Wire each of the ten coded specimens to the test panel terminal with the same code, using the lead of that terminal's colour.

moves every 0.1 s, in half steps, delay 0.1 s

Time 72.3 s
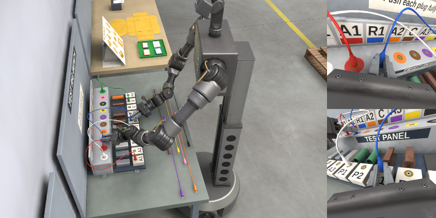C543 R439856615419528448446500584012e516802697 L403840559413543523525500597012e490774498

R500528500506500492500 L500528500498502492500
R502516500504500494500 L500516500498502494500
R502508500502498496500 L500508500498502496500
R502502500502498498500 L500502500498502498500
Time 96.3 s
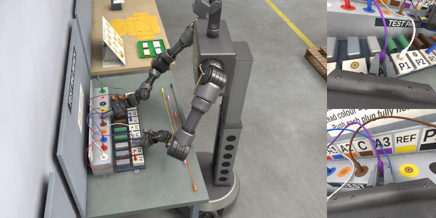C543 R395841608410528466464500593012e489789675 L446855566414544524526500596012e512792496

hold
R502500502 L504502500
R518488510500500498500 L514496498500502500500
R540470520502498494500 L526486494500504498500
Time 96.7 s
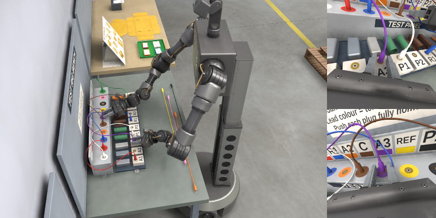C543 R395840608410528466464500593026e490788675 L446855566413544524526500597026e513792496

R562448534506492488500 L540474492496510490500
R576434546510484480500 L546462494492518482492
R586432560512476474500 L550454496490524474500
R590442568514470470500 L554456498488526470500
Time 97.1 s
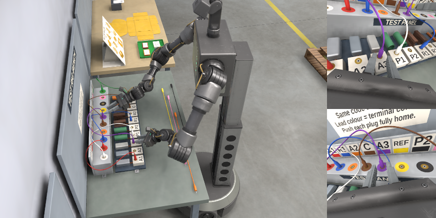C543 R406831614415536463460500592026e489784696 L453850564418550528533501595026e513787489

R590458574518468470500 L556460498486528468500e470414440
R588472576520468470500 L556466500484530468500e462412452
R588482576522468470500 L558470498482530468500e456412464
R584490576524468470500 L560478498480528470500e448416482
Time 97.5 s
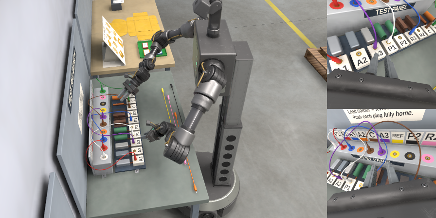C543 R424822628433557452442499581026e490768723 L464842564437568536550501586018e508770476

R578498576526468472500 L558484496480528470500
R574504576528468474500 L556488496478528470500
R572508576528468476500e500434532 L556494494474528472500
R572510576530468476500 L556496492472528474500
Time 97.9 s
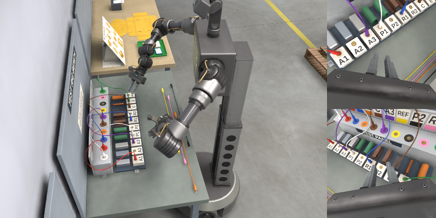C543 R441820643455575452426499567026e492752735 L476838564459584536566500575018e497755475

R570514578530470476500 L556500490472528474500
R568516576532470480500 L554502490470526476500
R566518576532468482500 L554504490468526478500
R566522576534468484500 L552506488468526478500e432482604
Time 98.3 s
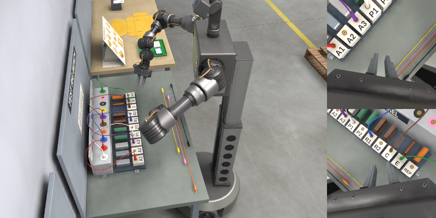C543 R455822659477589461413499549026e493742741 L488837562480595525580500561018e480745488

R566526578534468484500 L552510488466526480500e442498608
R564528578534470486500 L552512488466526482500e451504618
R564532578536470490500 L554516488466526484500e457508628
R566538580536468492500 L554520486464526484500
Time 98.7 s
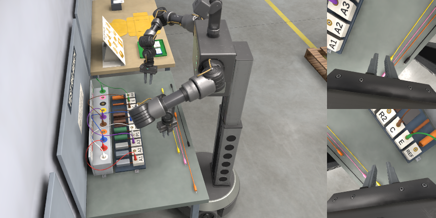C543 R468827674493598479404499528026e493738742 L498839560496600506589501545018e468744509

R566546582536468494500 L552524486464526486500
R566552584538468494500 L550530486464526490500e491532640
R560562580536470498500 L544540486466524492500e505540630
R554574574534472500500 L538548486466522492500e518554612
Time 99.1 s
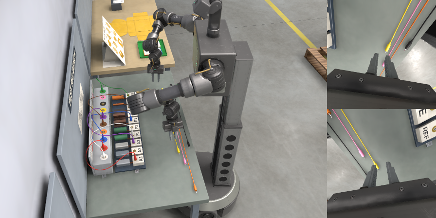C543 R482836690499600504400499506026e493740741 L509844557504598482596501527018e464748535

R542578556530476502500 L526550490472516494500
R528578536524480502500e490554466 L516548494476508496500
R512562516516486502500 L504536496484502498500
R504548506512490502500 L502526498490500498500
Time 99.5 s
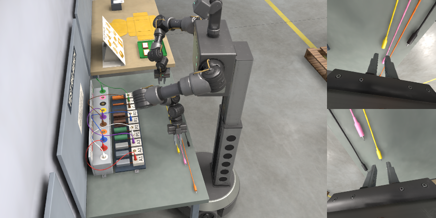C543 R491851702496597524401499488026e492751737 L515853555505592461599501516018e468759553

R502526500 L500514500494500498500
hold
R500500500
hold
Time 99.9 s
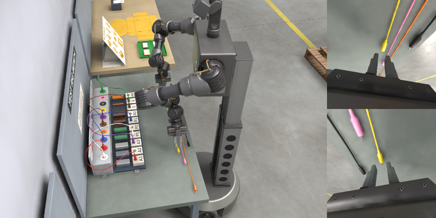C543 R491858703494596529401499484026e491756733 L515857555506590456599501516018e470762556

hold
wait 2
R498498500
hold
hold
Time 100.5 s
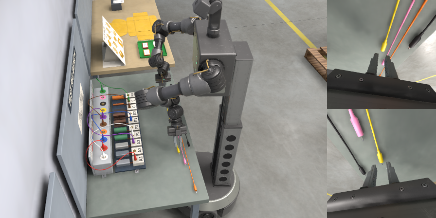C543 R491858703494596529401499484026e491756733 L515857555506590457599501516018e470762556

hold
R502516502500500498500 L502516498
R502532502 L502532498
R502540500 L502540500
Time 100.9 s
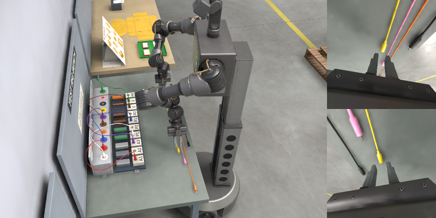C543 R491860703495596529401500484026e491756733 L515859555507590456599500516018e470762555

R500536500 L500536500
R500530500 L502530500
R502522500500500500474 L502522500502500500482
R502512500 L502512500
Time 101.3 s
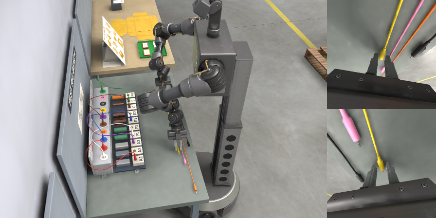C543 R491867703495596529401500484026e493760732 L515866555506590456599501516018e473768555

hold
R500500500
hold
hold
R500496498 L500496502
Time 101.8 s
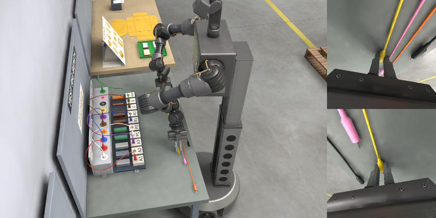C543 R491868703496596529401500484012e493761731 L516867555507590457599500516012e473768554

R500482494500502500500 L498474508502498500500
R500464490496502500500 L494446518504498500500
R498444484484508498500 L482416532514492502500
R496430480474516496500 L472398542526488506500
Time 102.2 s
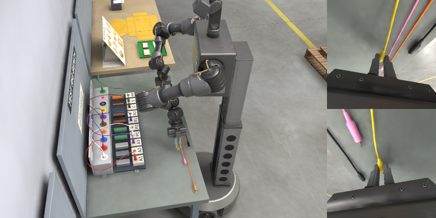C543 R491863702496596527401500485012e493759732 L515860557507591459599500517012e471765554

R492422478466520496500 L458394550534484508500
R490424478462522496500 L450402554536482508500e462396440
R484428478460524500500 L440412556538480510500e472402432
R480432478460524502500 L436424556538480512500
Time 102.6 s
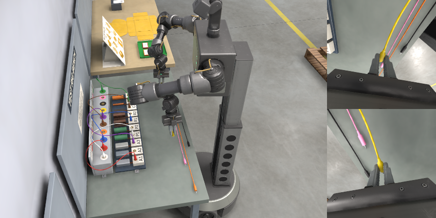C543 R489848698500600503400500500012e500747744 L506839567505598482596500528012e463745546

R476438480460522502500 L434434556538482514500
R470442482460522504500 L432440554538482514500
R466446482460524506500 L428446552538482516500
R464450482460524508500 L428454550536482518500
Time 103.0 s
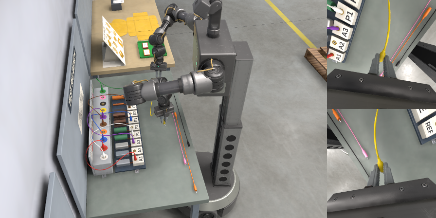C543 R484835694496597476401500516012e513738755 L492825579496600509591500541012e461731531

R460454482460524510500 L426458552536480520500
R458458484462524510500 L426460550534480520500
R452462486462524512500 L422464550534480520500e516508446
R448466486464524514500 L420468550534482522500e518522448
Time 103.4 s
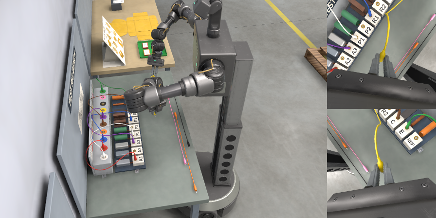C543 R476826690484586452406500533012e524735761 L477817589480593531585500553012e463729517

R444470486464524516500 L416470550532480524500
R442474486464524518500 L414472548532480524500
R438480488466526520500 L412474550530480526500
R436486488466526520500 L410480548530480526500
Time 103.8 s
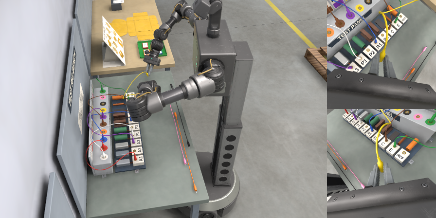C543 R464820687465569437412500548012e530735762 L459810600461580546577500564012e466735509

R432492486468526520500e486532490 L406482550528480528500e526574486
R428500486470526522500e476544482 L398486548528478528500e524574500
R424510486470528524500e472560474 L390490550526478530500e516572520
R422522486472530524500 L384494553524478528500
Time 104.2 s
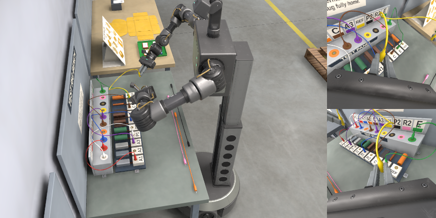C543 R450819685445548432422500563012e528742761 L440807610441561553566500575012e471748507

R426536486478530522500 L380502553518478524500
R430548486486528516500 L378510551514478520500
R442562486492526508500 L378526545508480512500
R452570486498524502500 L384542536502482506500
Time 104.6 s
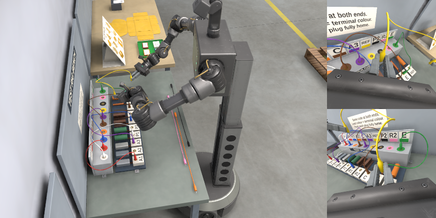C543 R435826683427530439436500577012e521757753 L415808619425545548554500584012e471759518

R466578486500520500500 L400566526500484500500
R478578488500514500500 L424584516500488500500
R490570492500508500500 L454590508500492500500
R496558494 L478584504
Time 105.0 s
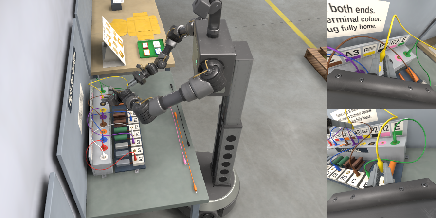C543 R428841680420529448445500584012e517772742 L395821624420543540545500589012e471765536

R500542496 L496566504
R502530498 L502548504
R502514500 L502524502
hold
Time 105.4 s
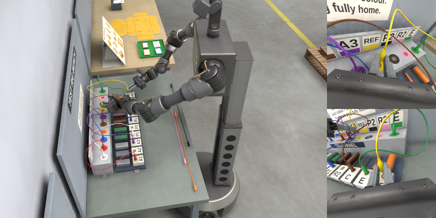C543 R428849680420529448446500584012e517778737 L393833624419543540544500590012e475772545

hold
hold
R500508498500500502500 L500510498
R500516498498500504500 L500518496
R500518498 L500520498
